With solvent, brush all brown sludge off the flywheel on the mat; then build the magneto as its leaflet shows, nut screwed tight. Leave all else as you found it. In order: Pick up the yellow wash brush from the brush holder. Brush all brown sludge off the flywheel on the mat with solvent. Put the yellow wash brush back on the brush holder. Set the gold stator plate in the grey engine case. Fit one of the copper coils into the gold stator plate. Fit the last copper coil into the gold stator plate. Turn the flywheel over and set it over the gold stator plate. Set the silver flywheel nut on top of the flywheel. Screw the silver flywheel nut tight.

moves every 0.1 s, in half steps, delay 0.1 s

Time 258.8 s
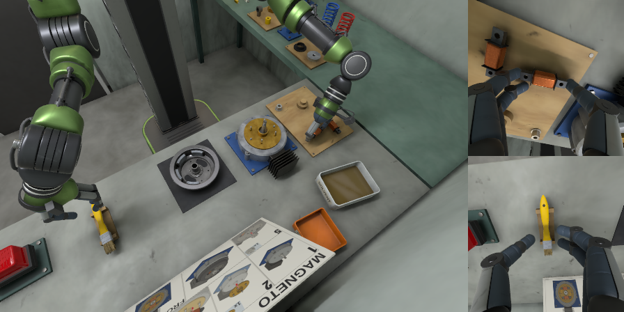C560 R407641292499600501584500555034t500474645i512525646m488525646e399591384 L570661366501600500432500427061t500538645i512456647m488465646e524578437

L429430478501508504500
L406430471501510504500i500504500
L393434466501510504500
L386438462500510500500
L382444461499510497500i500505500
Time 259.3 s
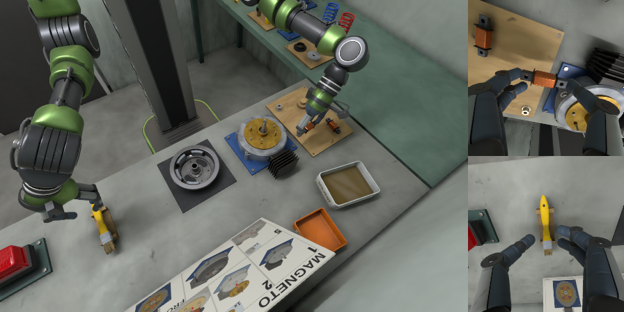C560 R407641292499600501584500555034t500474645i512525646m488525646e399591384 L557648361498600500429499430063t500539645i512456647m488463646e516583439

L378458461499508496500
L379472466499506496500
L388494475499506497500
L408514486
L437524494
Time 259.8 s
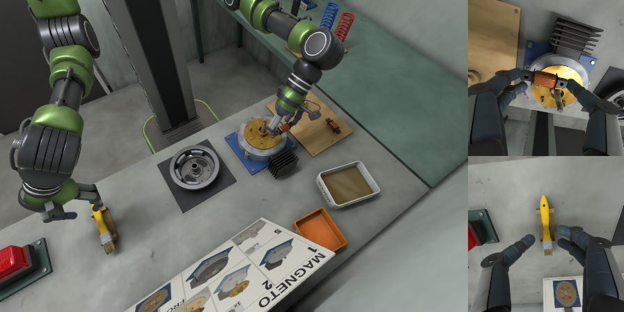C560 R407641292499600501584500555034t500474645i512525646m488525646e399591384 L534640353501600500425501434063t500539645i512456647m488463646e504588440

L465526499
L483520501
hold
hold
hold
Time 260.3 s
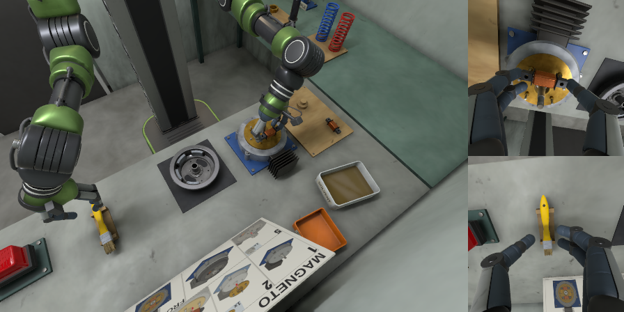C560 R407641292499600501584500555034t500474645i512525646m488525646e399591384 L526644352501600500424500435063t500539645i512456647m488463646e501589441

hold
L500500500502500501500
L501502498504498501500
L501504498
L501506498
L499512502
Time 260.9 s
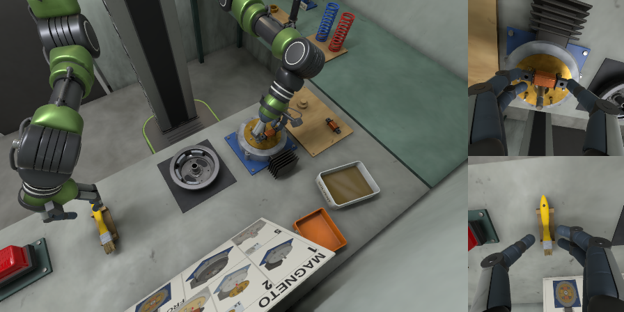C560 R407641292499600501584500555034t500474645i512525646m488525646e399591384 L526644352500600501425501434063t500539645i512456647m488463646e501588440

L499516502
L499520502
L499520502
L499518502
L499512502
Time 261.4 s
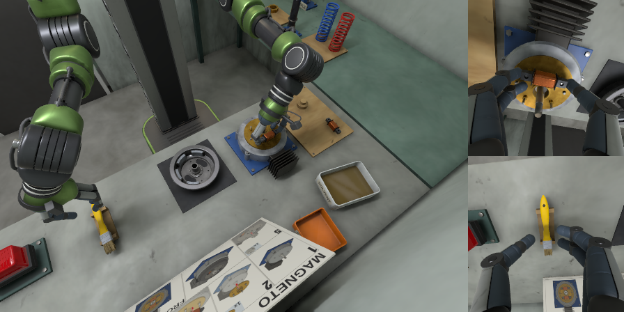C560 R407641292499600501584500555034t500474645i512525646m488525646e399591384 L526647352500600502425501434063t500539645i512456647m488463646e501588440

L499508502
hold
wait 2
L499502502t500499500i500502500
L499498502t500501500i500500501
Lt500502500i500498500m500498500
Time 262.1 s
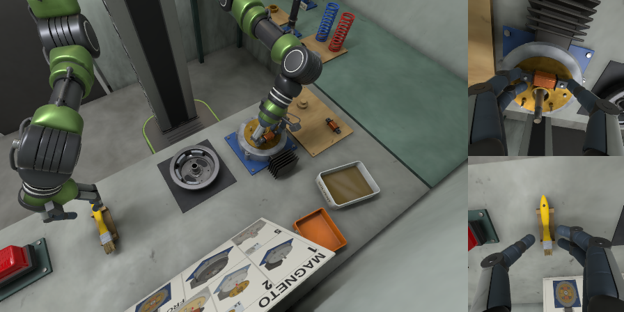C560 R407641292499600501584500555034t500474645i512525646m488525646e399591384 L526648352500600501425501434063t500540645i512456647m488463646e501588440

L499496502t500503500i500497500m500497500
L499488502t500504500i500496500m500495500
L501476503t500509500i500493500m500489500
L513462504498494499500i500496499
L528454505499486496500i500500499
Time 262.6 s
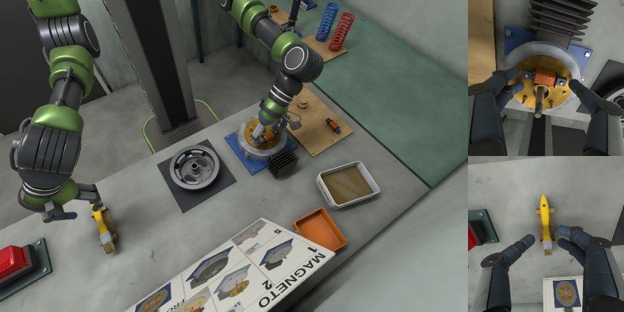C560 R407641292499600501584500555034t500474645i512525646m488525646e399591384 L526646352500600501425501434077t500547645i512450647m488455646e501588440

L550460508498474493500
L570472513497464489500i500501500
L582488519498456487500
L589498524499452485500
L592508529499452485500
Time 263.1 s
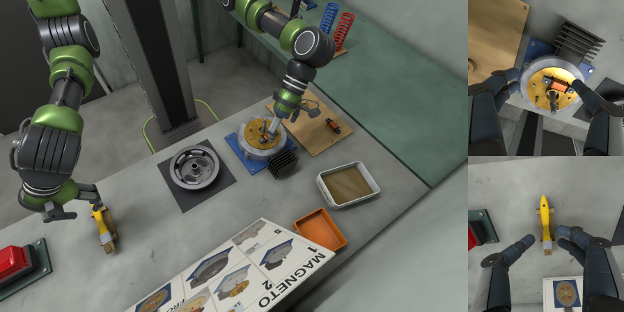C560 R407641292499600501584500555034t500474645i512525646m488525646e399591384 L537640354505600501440504420082t500550645i512451646m488451646e503589442

L593514531498452482500
L592520535498450482500
L591524537498450480500
L591524537498450480500
L592524535498452480500
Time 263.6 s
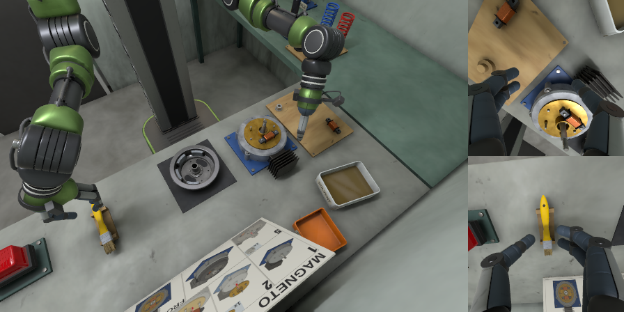C560 R407641292499600501584500555034t500474645i512525646m488525646e399591384 L556643360516599504470508405082t500550645i512451646m488451646e504590446

L592522535498452482500
L592520533498452482500
L594520536498450482500
L594518536498450482500
L591518537497452484500
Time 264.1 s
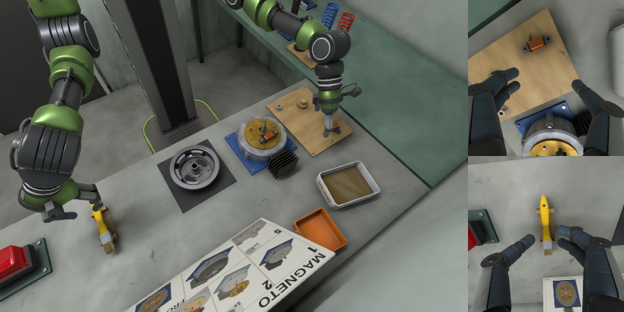C560 R407641292499600501584500555034t500474645i512525646m488525646e399591384 L574647367525596509503509400082t500550645i512451646m488451646e506590447

L585516537497456484500
L568514531496464486500
L551510524497474489500
L529506514498484493500
hold
